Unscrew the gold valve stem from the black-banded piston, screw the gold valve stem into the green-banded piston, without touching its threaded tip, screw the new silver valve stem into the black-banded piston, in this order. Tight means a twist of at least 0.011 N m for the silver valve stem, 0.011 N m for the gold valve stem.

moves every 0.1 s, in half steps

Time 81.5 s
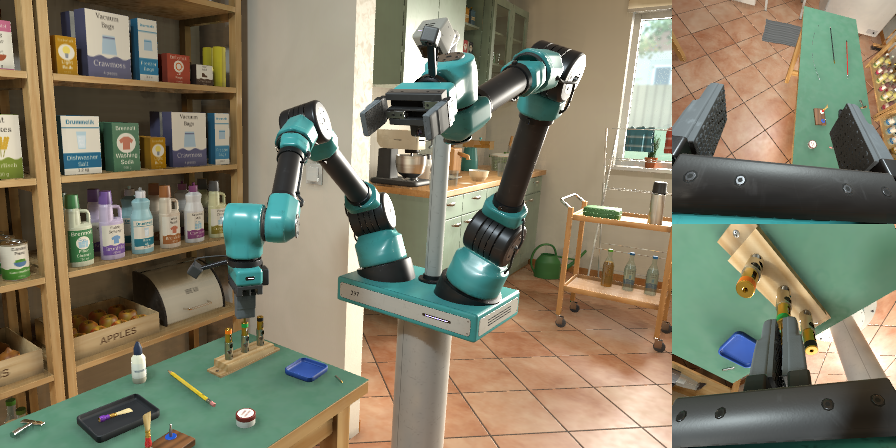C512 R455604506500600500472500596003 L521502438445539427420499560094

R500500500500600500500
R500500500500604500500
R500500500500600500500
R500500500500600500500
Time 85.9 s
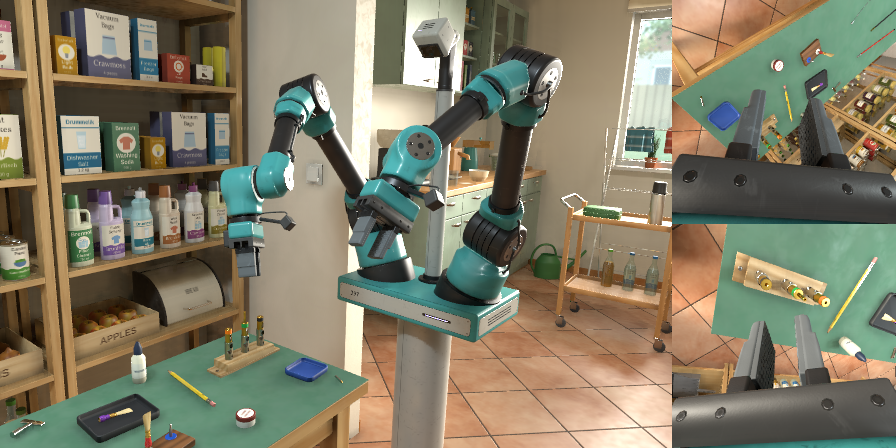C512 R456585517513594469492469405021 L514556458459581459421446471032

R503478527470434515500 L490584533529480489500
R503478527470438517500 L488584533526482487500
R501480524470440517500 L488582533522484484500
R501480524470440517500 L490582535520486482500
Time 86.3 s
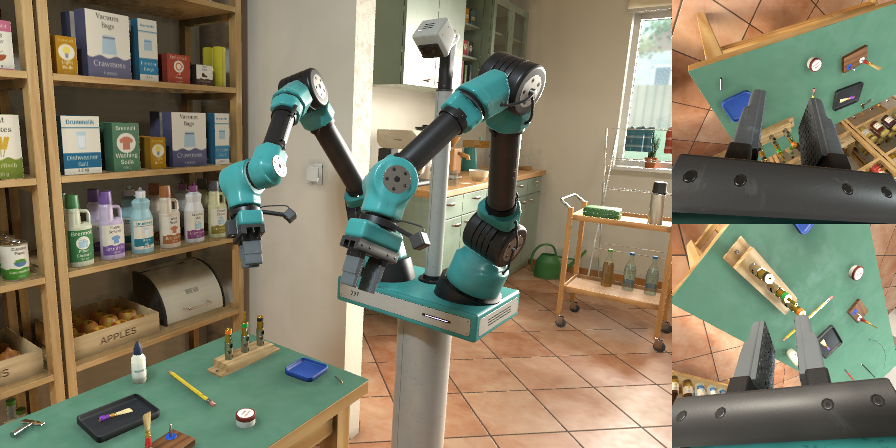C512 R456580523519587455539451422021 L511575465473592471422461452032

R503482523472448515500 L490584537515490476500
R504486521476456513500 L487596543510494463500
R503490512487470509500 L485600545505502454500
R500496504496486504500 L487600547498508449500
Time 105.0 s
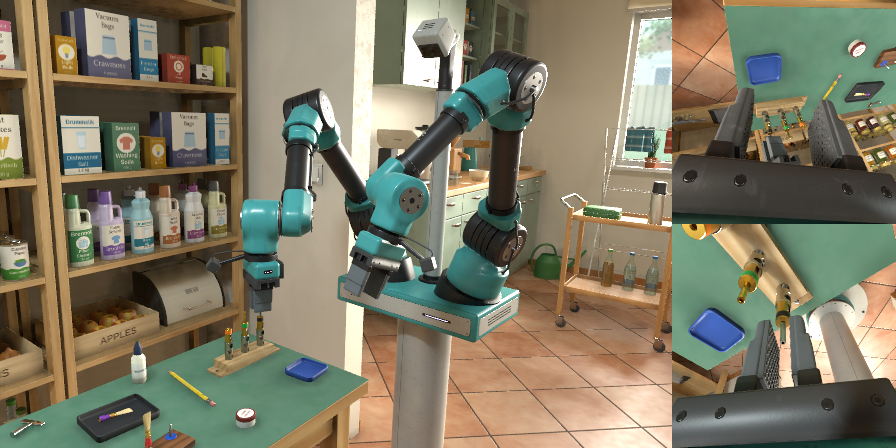C512 R462603515500600500448500585013 L515581482465593490437468429050

R500502500500398500500
R500500500500400500500
R500498500500426500500
R500500500500468500500
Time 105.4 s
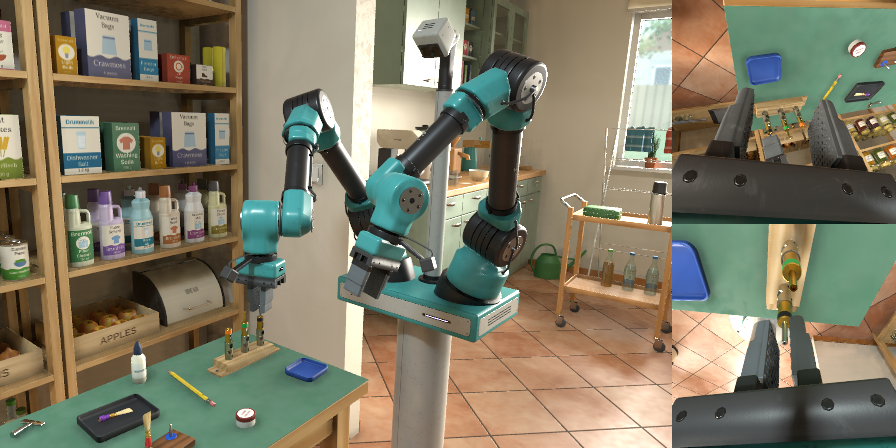C512 R462603515500600500405500532013 L515581482465593490437468429050

hold
R500500500500500500486
hold
hold
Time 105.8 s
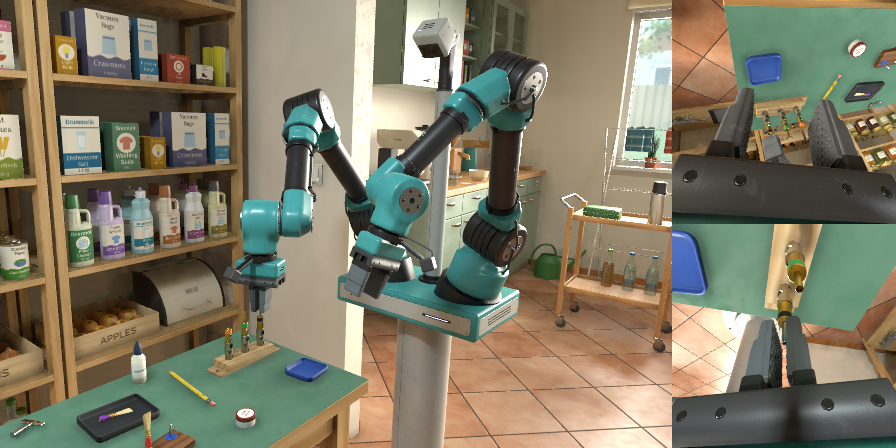C512 R462603515500600500404500529005 L515581482465593490437468429050

hold
hold
R502500500500528500500
R502500500500568500500
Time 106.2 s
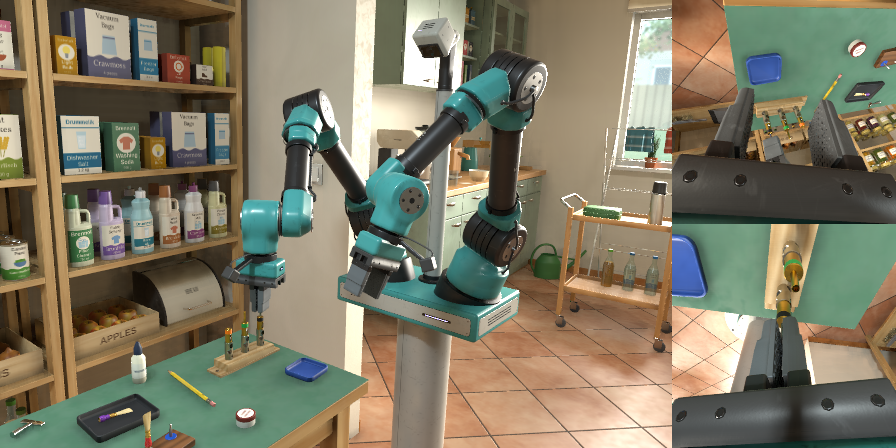C512 R462603515500600500407500537003 L515581482465593490437468429050

R502500500500594500500
R502500500500604500500
R502500500500602500500
R500500500500602500500
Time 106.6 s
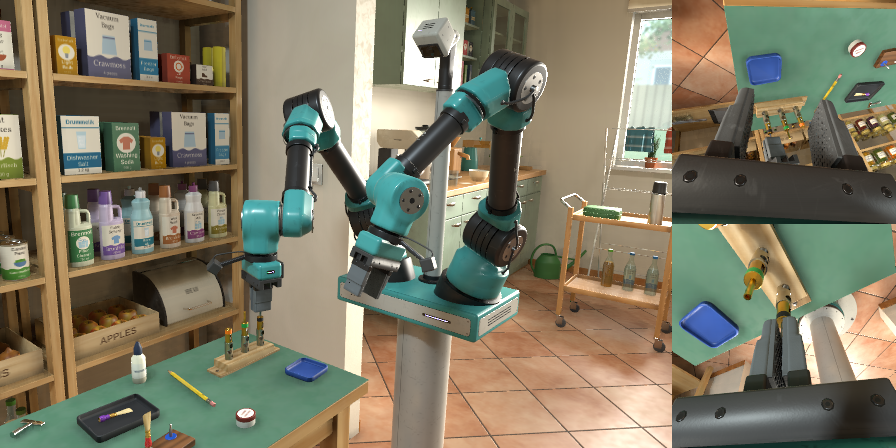C512 R462603515500600500456500590003 L515581482465593490437468429050

R500500500500604500500
R500500502500604500500
R500500502500600500500
R500500502500602500500
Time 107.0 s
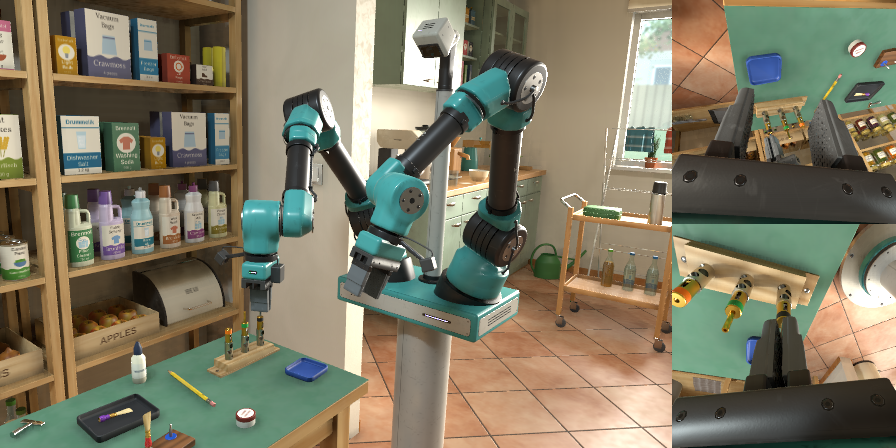C512 R462603514500600499532501595003 L515581482465593490437468429050

R500500502502602500500
R500500504502600498500
R502500504502600498500
R502500504502600500500
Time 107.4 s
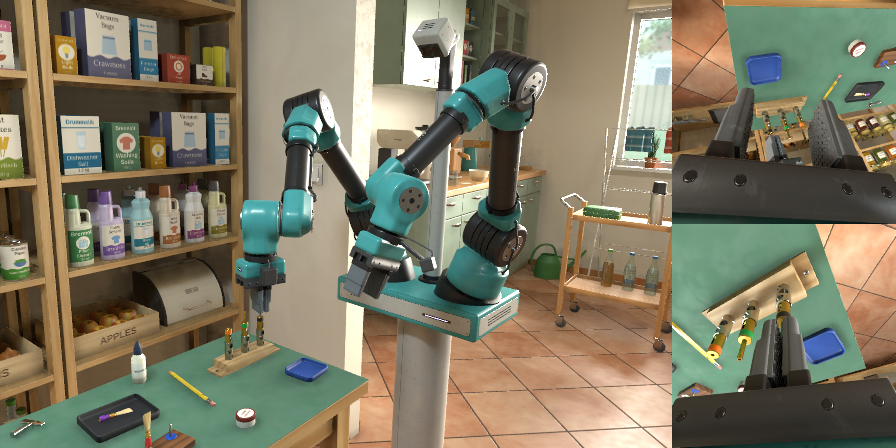C512 R462603514500600499589501546003 L515581482465593490437468429050

R502500504502602500500
R501500506502600498500
R503500506502604498500
R504500504502604498500
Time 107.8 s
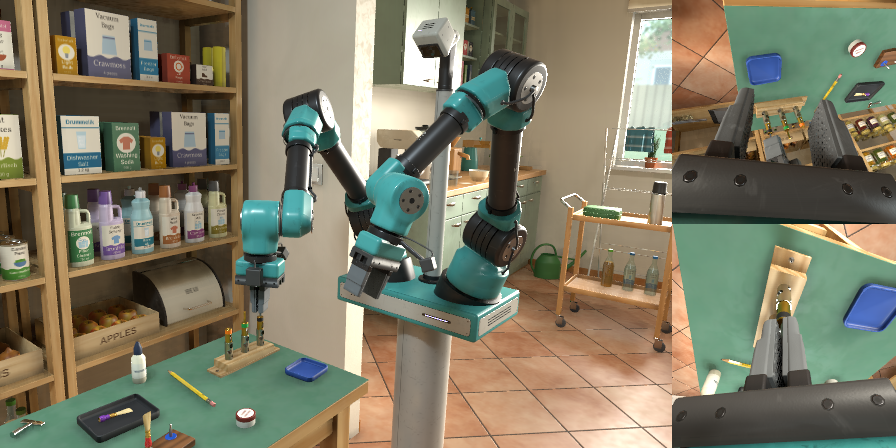C512 R461603514499600499595501470003 L515581482465593490437468429050

R504500504502600498500
R504500504502602498500
R504500504500604498500
R506500505500600500500
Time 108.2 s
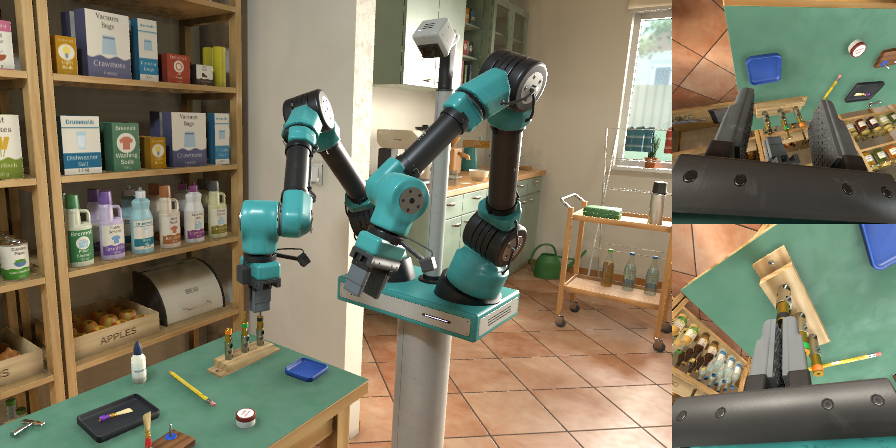C512 R461603514500600500546500411003 L515581482465593490437468429050

R506500505502600500500
R506500503502600498500
R506500503500600498500
R506500503500602498500
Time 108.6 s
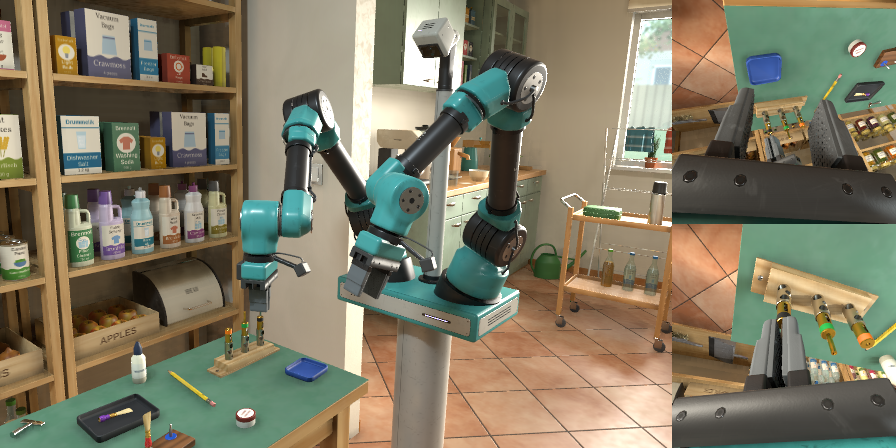C512 R461603515499600500471500404003 L515581482465593490437468429050

R506500503500600498500
R506500501500600498500
R504500500500602498500
R504500500500588498510
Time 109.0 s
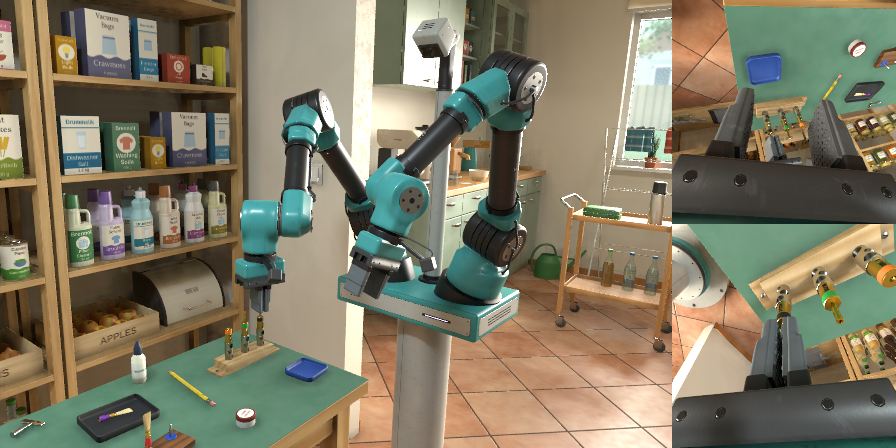C512 R461603515500600500413500451003 L515581482465593490437468429050

R504500500500550498500
R502498500502514500500
hold
R500500500
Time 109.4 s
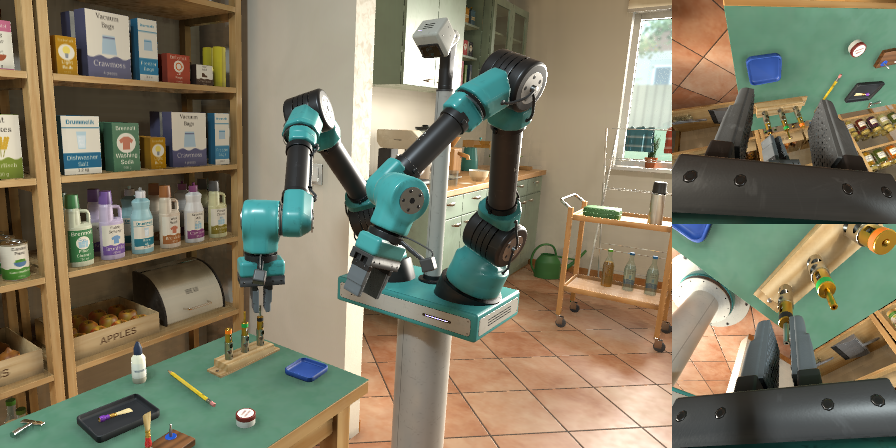C512 R462603515500600500404500472013 L515581482465593490437468429050

hold
hold
R500500500500456500500
R500500500500414500500
R500500500500398498500
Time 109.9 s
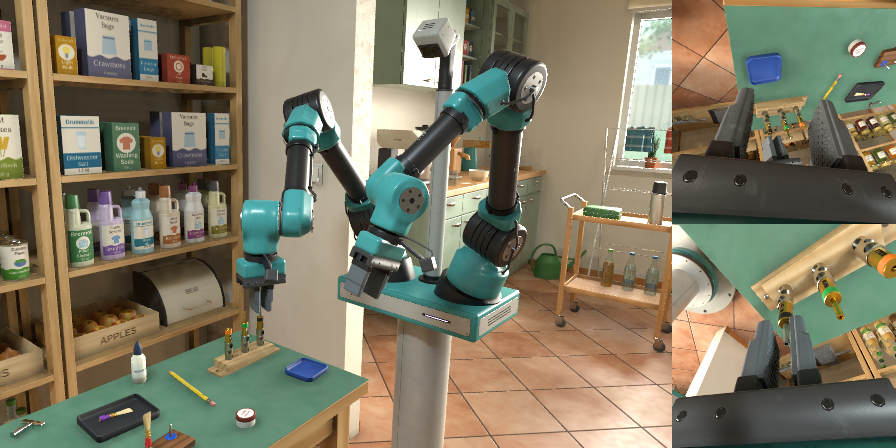C512 R462603515500600500418500443013 L515581482465593490437468429050

R500500500500398498500
R500500500500400500500
R500500500500398500500
R500500500500398500500
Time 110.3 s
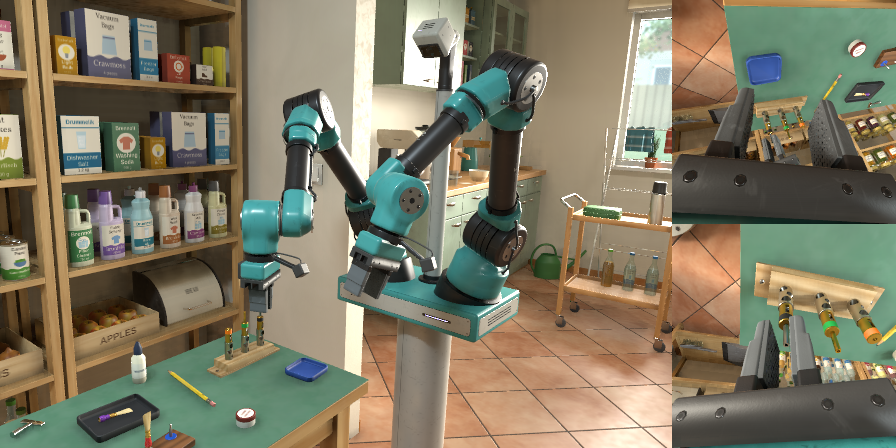C512 R462603515500600500481500402013 L515581482465593490437468429050

R500500500500398500500
R500500500500398500500
R500500500500398500500
R500500500500398500500
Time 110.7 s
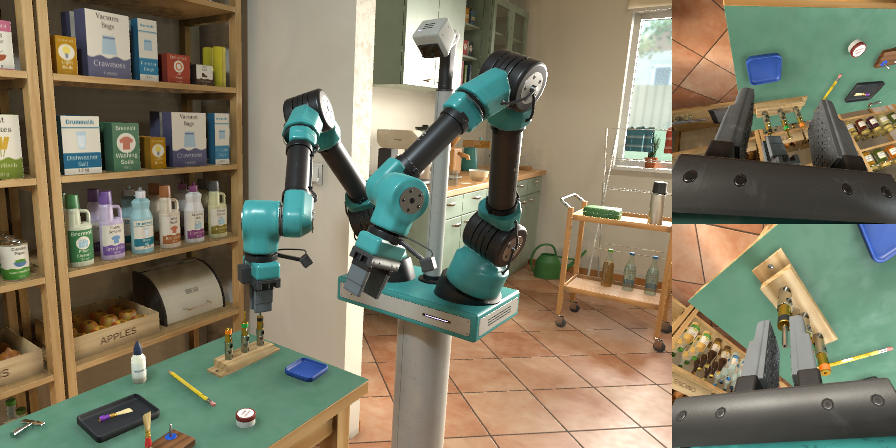C512 R462603515500600500554500416013 L515581482465593490437468429050

R500500500500396500500
R500500498500400500500
R500500498500400500500
R500500500502396500500
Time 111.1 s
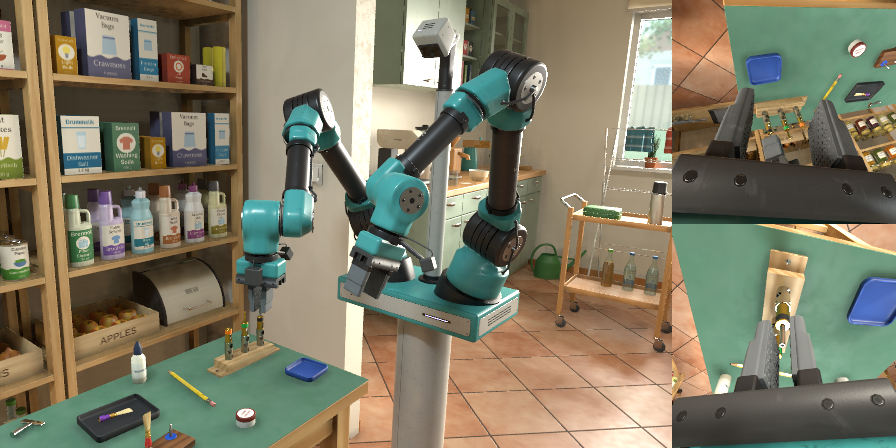C512 R462603515500600500598500480013 L515581482465593490437468429050

R498500500502400500500
R500500500500398500500
R500500500500398500500
R500500500500400500500
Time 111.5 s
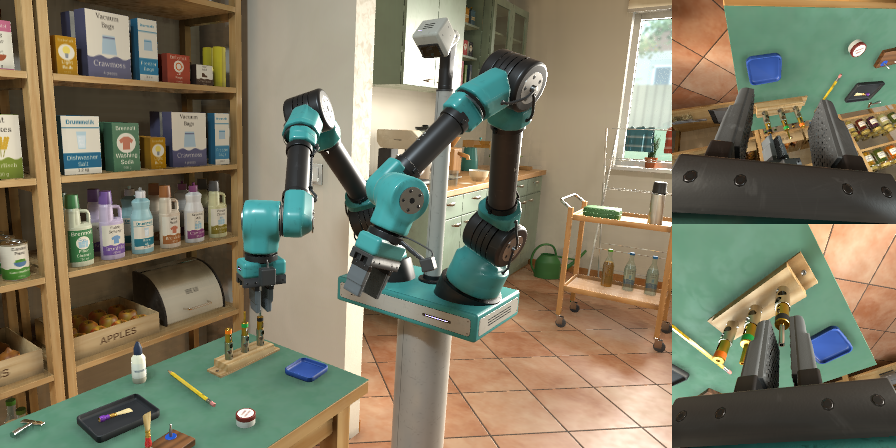C512 R462603515499600500585501553013 L515581482465593490437468429050

R500500500500398500500
R500500500500398500500
R500500500500400500500
R500500500500398500500
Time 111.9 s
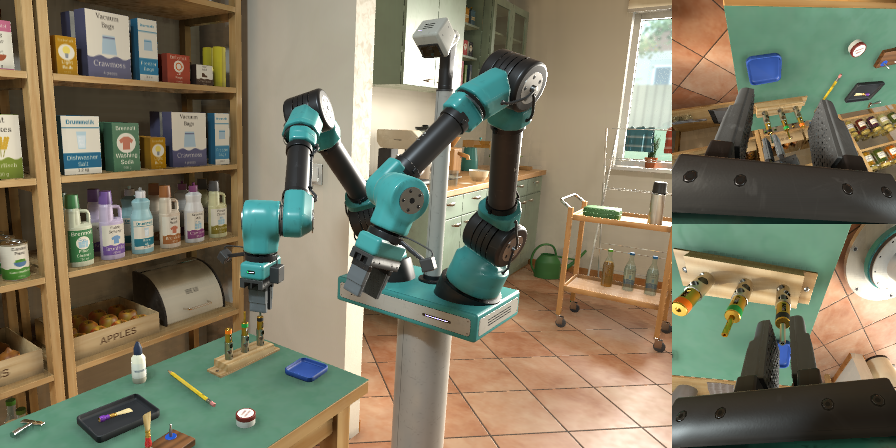C512 R462603515500600500522501597013 L515581482465593490437468429050

R500500500500398500500
R500500500500398500500
R500500500500400500500
R498500500500400500500
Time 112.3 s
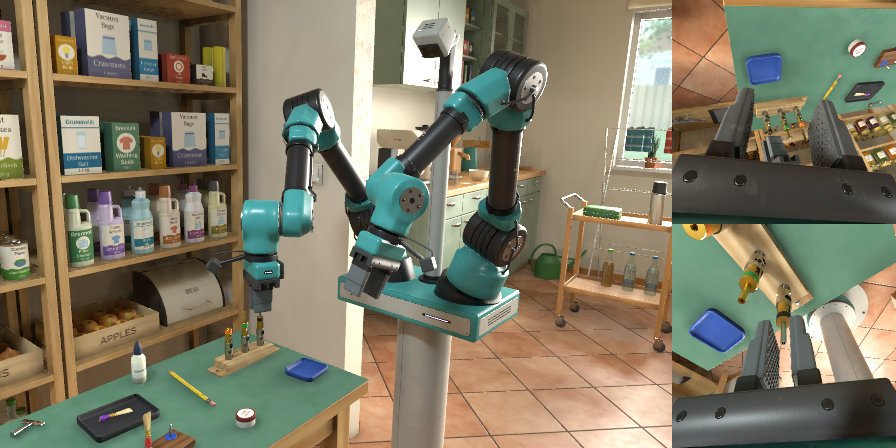C512 R462603515500600499448501586013 L515581482465593490437468429050

R498500498500398500500
R500500498500398500500
R502500500500426500500
R500500502500466500500
